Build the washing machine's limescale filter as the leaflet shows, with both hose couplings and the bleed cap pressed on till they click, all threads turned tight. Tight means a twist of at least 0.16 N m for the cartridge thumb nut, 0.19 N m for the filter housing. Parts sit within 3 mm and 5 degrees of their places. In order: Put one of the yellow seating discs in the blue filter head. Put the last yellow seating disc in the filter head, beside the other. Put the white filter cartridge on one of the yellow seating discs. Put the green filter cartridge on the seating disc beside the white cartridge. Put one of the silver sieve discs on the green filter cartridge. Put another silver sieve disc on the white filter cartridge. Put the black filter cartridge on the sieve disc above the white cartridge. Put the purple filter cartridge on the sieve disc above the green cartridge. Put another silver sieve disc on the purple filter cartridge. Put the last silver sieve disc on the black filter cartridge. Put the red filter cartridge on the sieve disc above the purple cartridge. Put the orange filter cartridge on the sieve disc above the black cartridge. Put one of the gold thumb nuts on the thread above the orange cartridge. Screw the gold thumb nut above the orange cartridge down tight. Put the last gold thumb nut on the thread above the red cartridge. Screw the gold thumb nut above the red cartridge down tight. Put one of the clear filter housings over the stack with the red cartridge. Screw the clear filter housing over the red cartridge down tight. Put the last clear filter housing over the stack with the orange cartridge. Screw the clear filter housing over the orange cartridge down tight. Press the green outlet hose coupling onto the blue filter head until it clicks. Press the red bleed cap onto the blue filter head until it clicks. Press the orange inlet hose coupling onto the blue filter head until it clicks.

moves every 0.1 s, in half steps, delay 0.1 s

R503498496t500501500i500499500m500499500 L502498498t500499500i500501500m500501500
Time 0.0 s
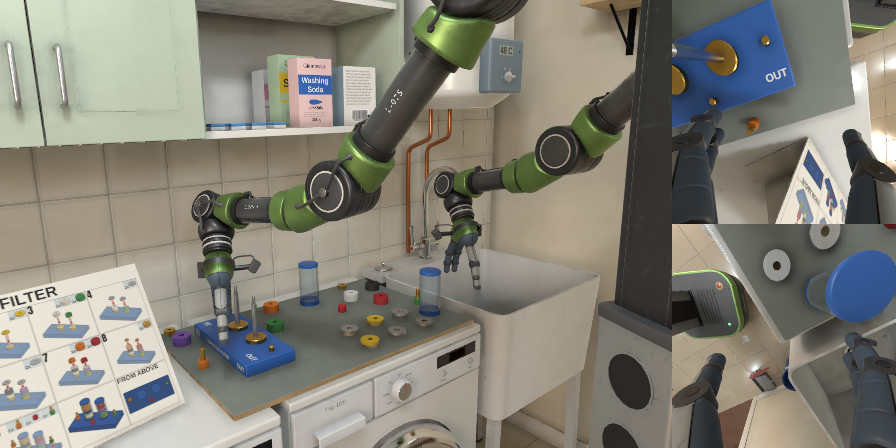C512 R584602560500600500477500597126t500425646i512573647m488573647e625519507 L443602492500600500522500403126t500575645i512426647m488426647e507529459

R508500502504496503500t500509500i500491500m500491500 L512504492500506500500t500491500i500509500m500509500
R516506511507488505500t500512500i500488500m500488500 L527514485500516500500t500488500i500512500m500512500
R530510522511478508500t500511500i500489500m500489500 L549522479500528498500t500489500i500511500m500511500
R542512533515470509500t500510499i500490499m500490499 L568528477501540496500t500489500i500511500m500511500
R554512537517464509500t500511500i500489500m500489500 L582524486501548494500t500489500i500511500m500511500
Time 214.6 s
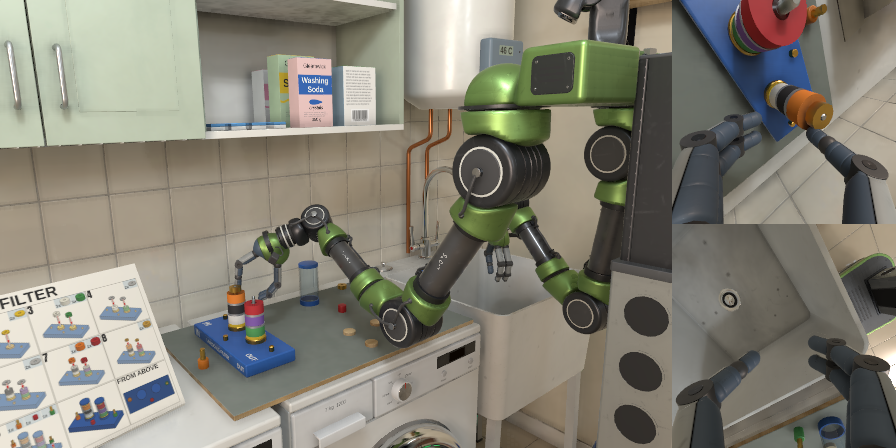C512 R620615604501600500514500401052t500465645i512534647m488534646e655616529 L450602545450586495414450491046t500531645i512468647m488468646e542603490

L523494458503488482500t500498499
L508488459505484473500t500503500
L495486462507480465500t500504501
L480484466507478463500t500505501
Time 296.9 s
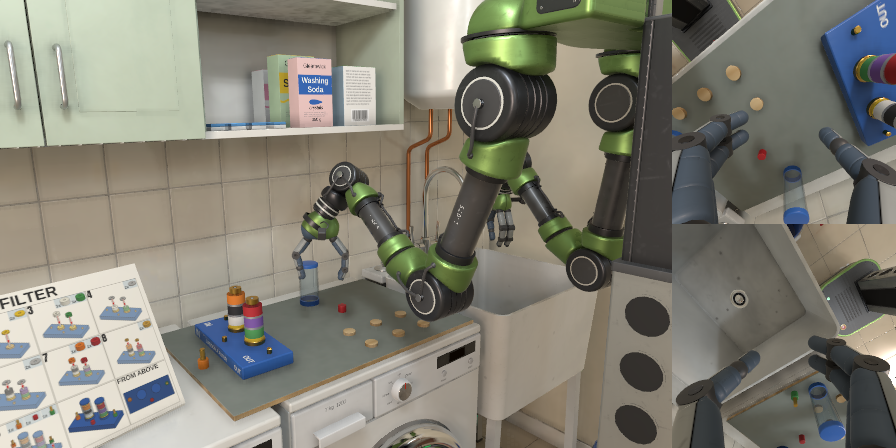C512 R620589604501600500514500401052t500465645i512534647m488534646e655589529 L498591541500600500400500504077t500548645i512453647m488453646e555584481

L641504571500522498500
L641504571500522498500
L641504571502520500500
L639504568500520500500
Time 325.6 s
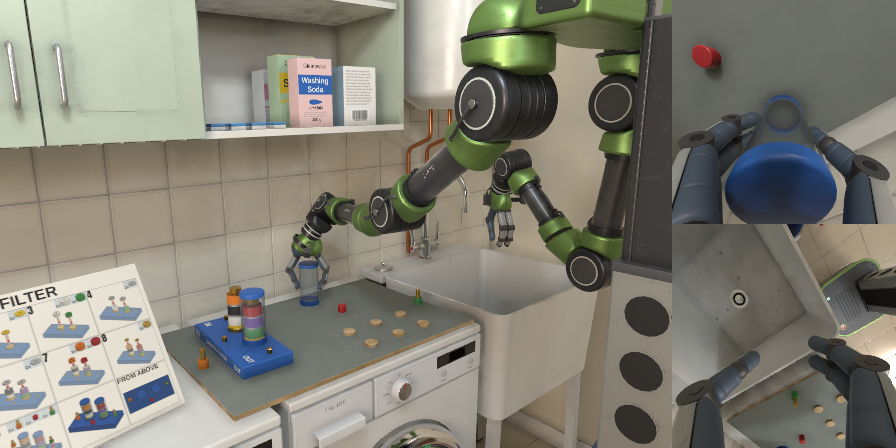C512 R620589604500600500514500401052t500465645i512534647m488534646e655589529 L481618599500600500400500504049t500532645i512465647m488466646e538551521

L475456452502498533500t500479494m500519496
L468448437502498543500
L460440423501496549500
L454436413500496551500
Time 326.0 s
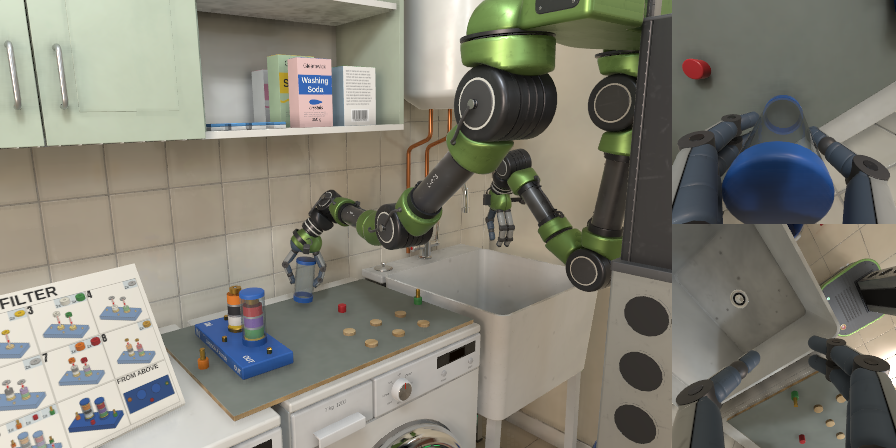C512 R620589604500600500514500401052t500465645i512534647m488534646e655589529 L476612592484599501401484503049t500532645i512465647m488466646e543563513

L448430404499496549500
L443426397499496545500
L438422392499496535500
L435420387500494522500
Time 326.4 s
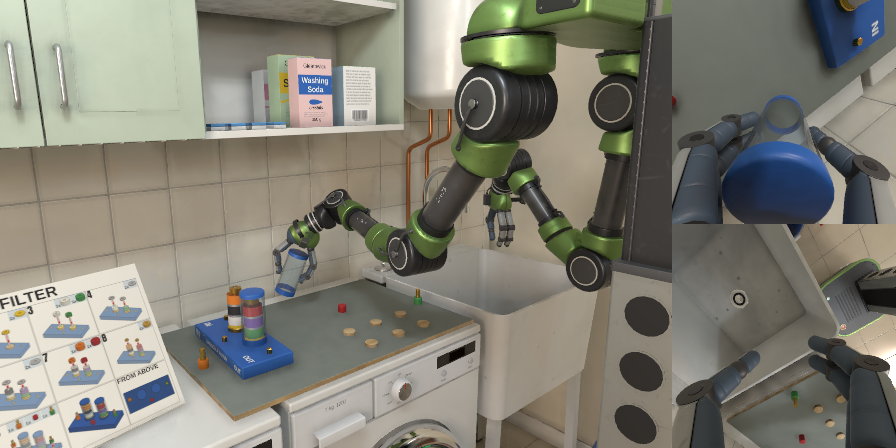C512 R620589604500600500514500401052t500465645i512534647m488534646e655589529 L467602579460591501409460501049t500532645i512465647m488466646e546573501

L431416386499494506500
L428416388500494492500
L428418390501496476500
L429424394501496464500
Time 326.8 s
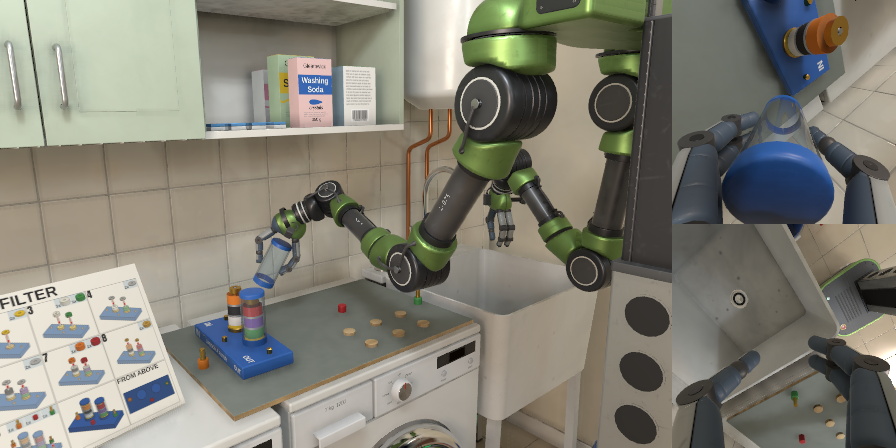C512 R620589604500600500514500401052t500465645i512534647m488534646e655589529 L456589562456590500410456498049t500532645i512465647m488466646e542575495

L434436401501496455500
L439452408501496451500
L447474418501498451500
L453492428503498454500
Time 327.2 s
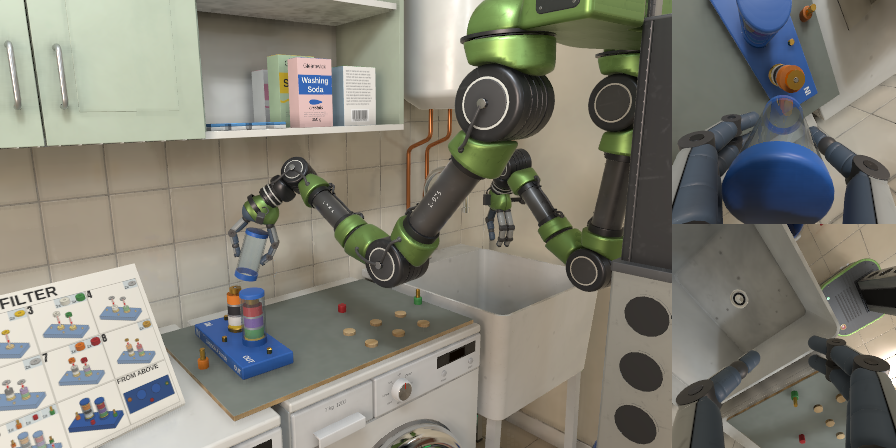C512 R620589604500600500514500401052t500465645i512534647m488534646e655589529 L446581547478598499403478496049t500532645i512465647m488466646e529568494

L465504442503498462500
L474508458503498472500
L487508475
L494502487500500492500
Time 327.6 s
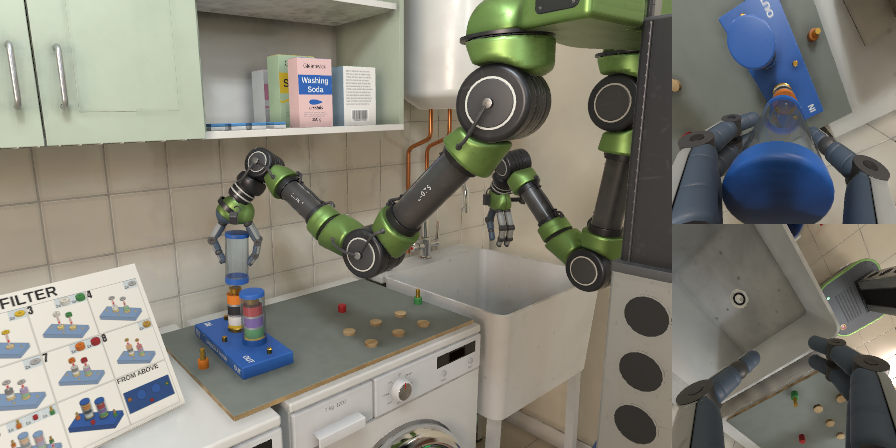C512 R620589604501600500514500401052t500465645i512534647m488534646e655589529 L440581539498600500400498495049t500532645i512465647m488466646e521564493

hold
hold
L502498498500500500500
hold
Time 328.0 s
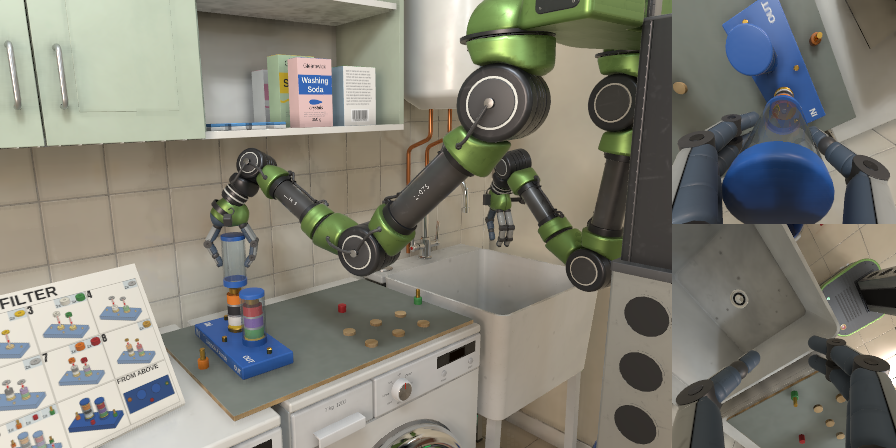C512 R620589604501600500514500401052t500465645i512534647m488534646e655589529 L440582538500600500400500495049t500532645i512465647m488466646e520564492

hold
hold
hold
L504498501
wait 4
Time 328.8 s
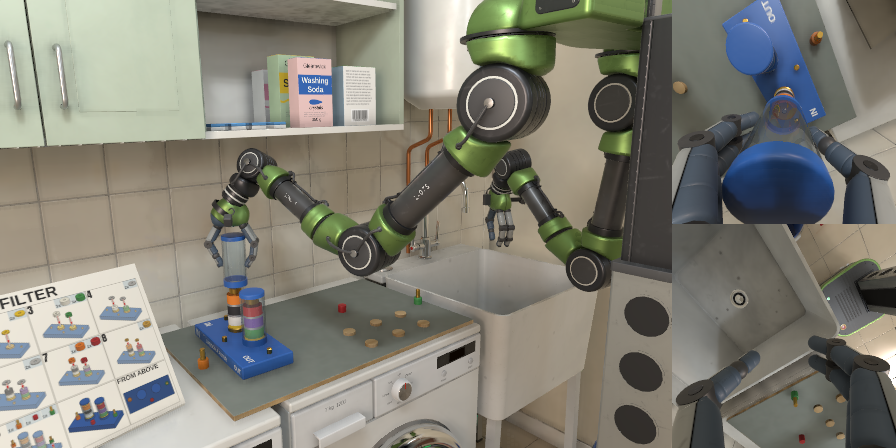C512 R620589604501600500514500401052t500465645i512534647m488534646e655589529 L440582538500600500400500495049t500532645i512465647m488466646e520564492

L500500500500500498500
L498504498499500496500
L496514497
L498526498
L500538498
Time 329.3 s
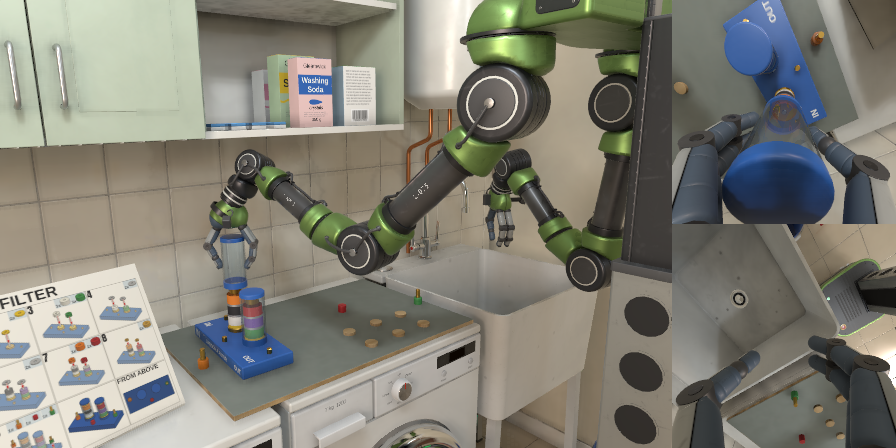C512 R620589604501600500514500401052t500465645i512534647m488534646e655589529 L439585538502600499400502495049t500532645i512465647m488466646e520563492

L502552498
L502576498
L502594498
L502598500
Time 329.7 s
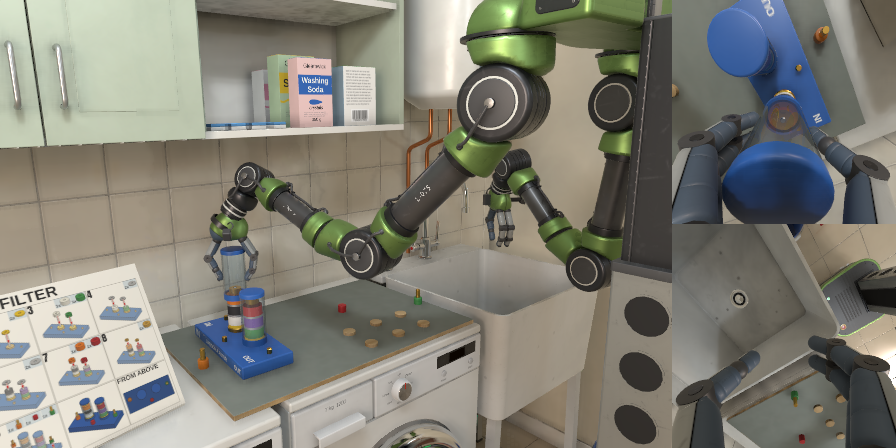C512 R620589604501600500514500401052t500465645i512534647m488534646e655589529 L439594538502600499400502495049t500532645i512465647m488466646e522566491

L502590498
L502568498
L504548499
L502530498500504502500
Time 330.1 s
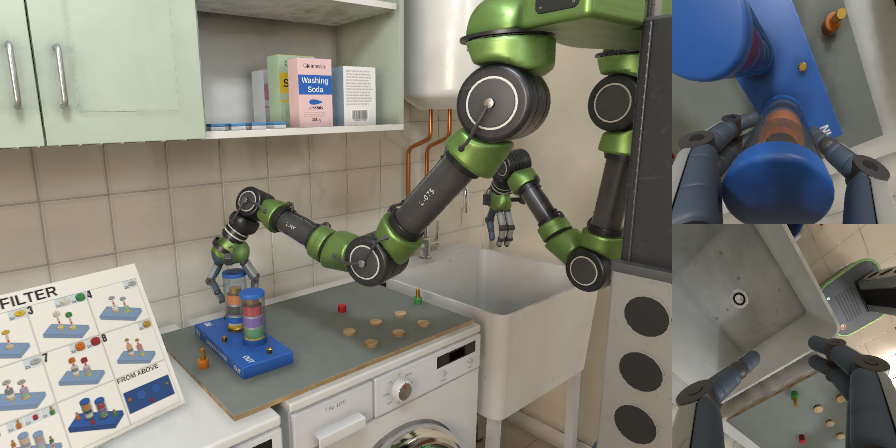C512 R620589604501600500514500401052t500465645i512534647m488534646e655589529 L439607538502600499400502495049t500532645i512465647m488466646e524568489

L502518500500510502500
L502510500500522502500
L502506500502532500500
L502504500502542500500
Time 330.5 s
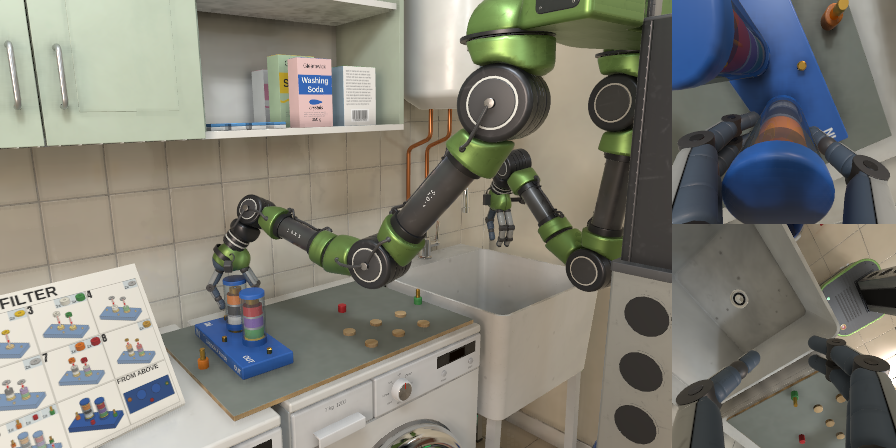C512 R620589604501600500514500401052t500465645i512534647m488534646e655589529 L439609538501600499400501504049t500532645i512465647m488466646e525569488

L502504500500546500500
L502504500500536500500
hold
hold
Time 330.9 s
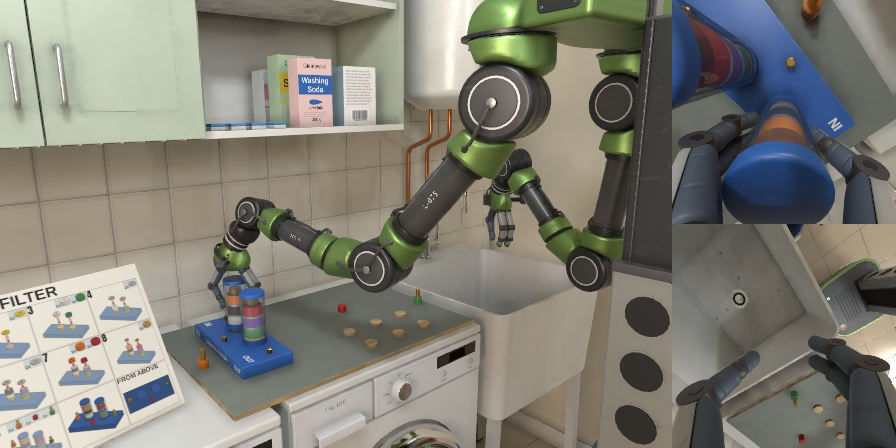C512 R620589604500600500514500401052t500465645i512534647m488534646e655589529 L439609538501600499403502524049t500532644i512465647m488466646e525570486

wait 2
Lt500480495i500520495
Lt500485497i500515497m500514497
L502502500502500500500t500495499i500505499m500505499
L502498500502500502500t500501500i500499500m500499500
L502482500t500502500i500498500m500498500
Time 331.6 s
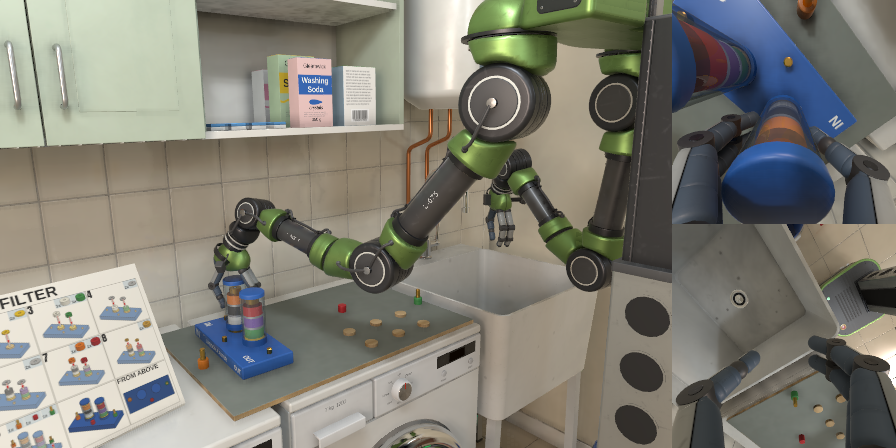C512 R620589604500600500514500401052t500465645i512534647m488534646e655589529 L439609538501600499403501525051t500533645i512464647m488465646e525571486

L502464500502500502500t500503500i500497500m500497500
L502438500t500504500i500496500m500496500
L504418499502498502500t500508500i500493500m500493500
L509420498502488509500t500507501i500495500m500495500
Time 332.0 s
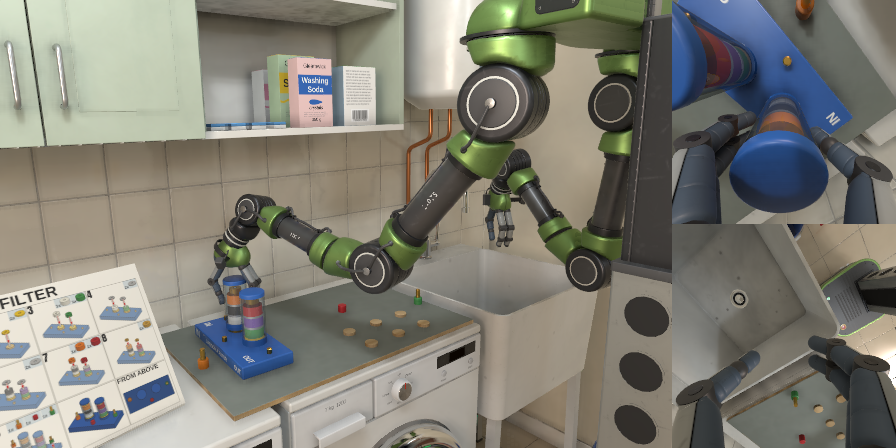C512 R620589604501600500514500401052t500465645i512534647m488534646e655589529 L439604539500600500403500525058t500536645i512461647m488462646e525570487

L513434496503476515500i500498500
L515460497502466521500
L513482498501462525500t500501500
L510496500501460527500
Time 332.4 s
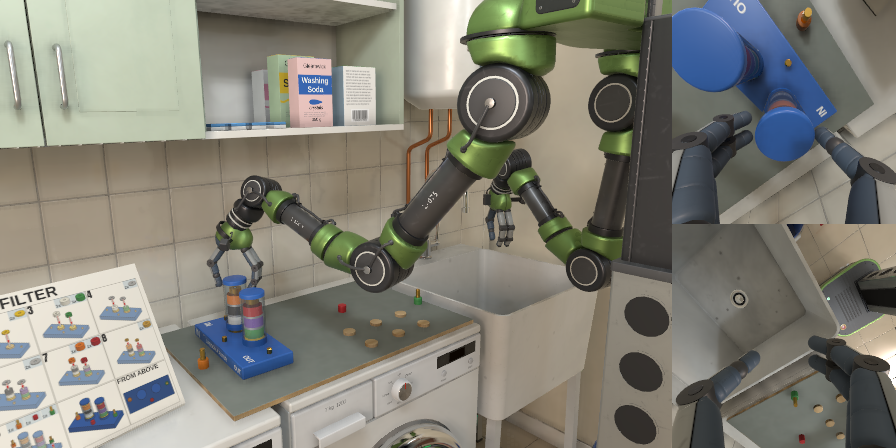C512 R620589604501600500514500401052t500465645i512534647m488534646e655589529 L440595538493600501401492513068t500543646i512457647m488458646e528571487

L510504500501460527500
L510508502499458526500
L510508502497460526500
L508506502498470520500
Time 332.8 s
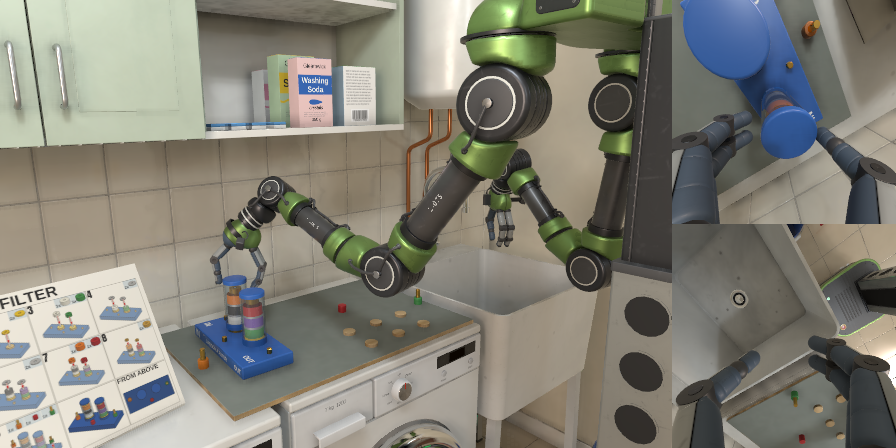C512 R620589604501600500514500401052t500465645i512534647m488534646e655589529 L441595539479598498403479492068t500543645i512457647m488458646e533574488

hold
hold
hold
hold
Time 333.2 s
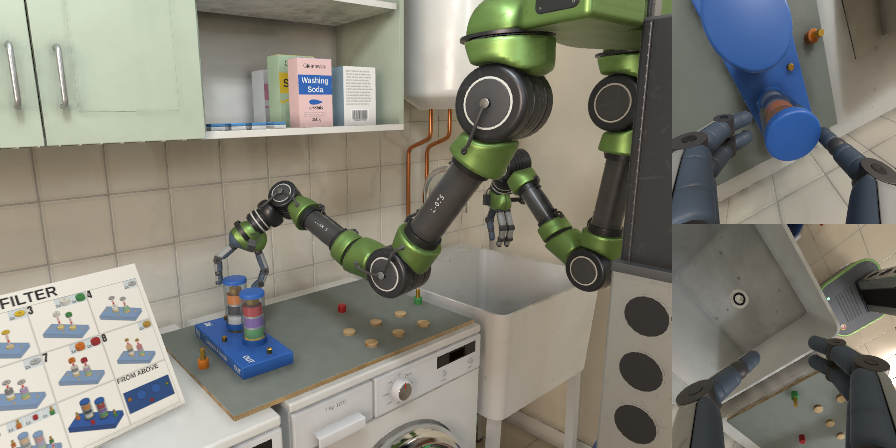C512 R620589604501600500514500401052t500465645i512534647m488534646e655589529 L442596539473596495406472482069t500544645i512457647m488458646e534574489

L502498498t500498500
hold
hold
L509498524
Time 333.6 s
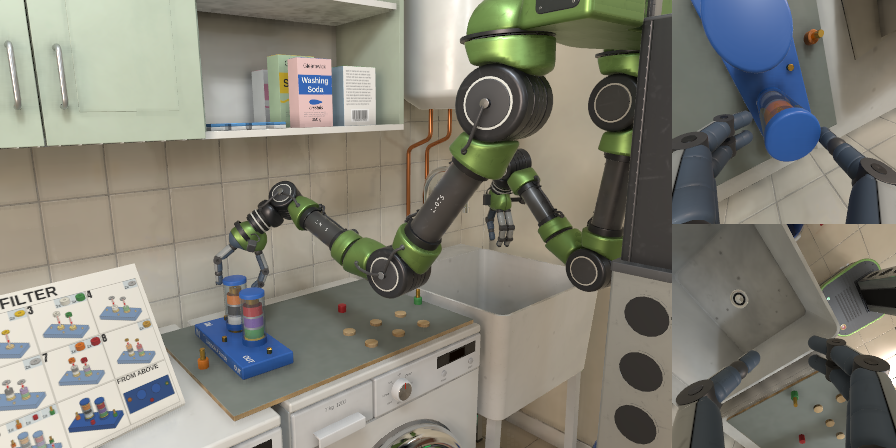C512 R620589604501600500514500401052t500465645i512534647m488534646e655589529 L442596539473596495406472482069t500544645i512457647m488458646e534574489

L519500549t500497500
L536500564
L555500562
L574498537t500494500
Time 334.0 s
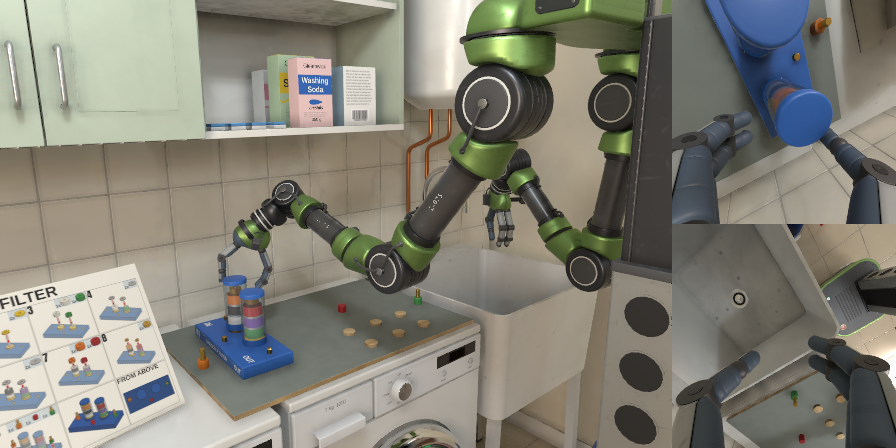C512 R620589604501600500514500401052t500465645i512534647m488534646e655589529 L445596546473596495406472482072t500547645i512457647m488458646e535573492

L586498509t500493500
L582498475t500493500
L567500448
L541500427498498498500
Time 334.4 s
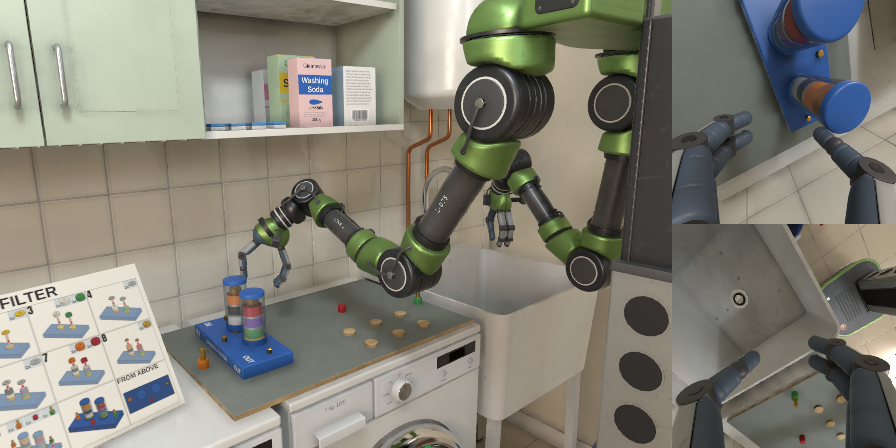C512 R620589604500600500514500401052t500465645i512534647m488534646e655589529 L457596546472596495406472483064t500539645i512457647m488458646e542577489

L512502419
L478500424t500503500
L453502438t500505500
L432500460t500507500
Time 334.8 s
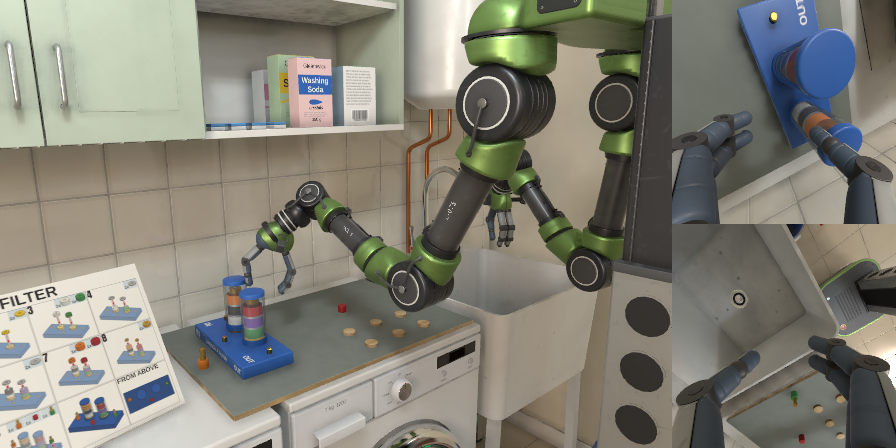C512 R620589604500600500514500401052t500465645i512534647m488534646e655589529 L457596535473596495405473482060t500535645i512457647m488458646e544580483

L419500488t500511501
L420500523t500512501
L430500554t500512500
L461498576t500506500
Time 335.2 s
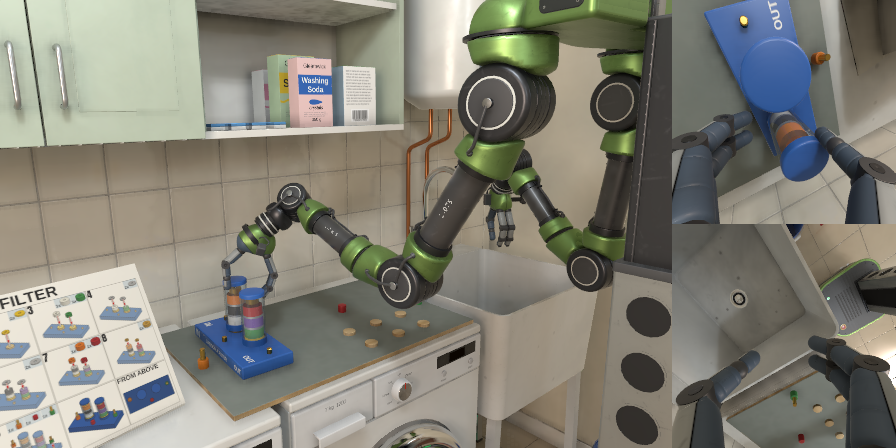C512 R620589603501600500514500401052t500465645i512534647m488534646e655589529 L445597534474596494406473481072t500547646i512457647m488458646e537576486

L492496584
L528494575t500499500
L553494561t500497500
L571498534t500496500
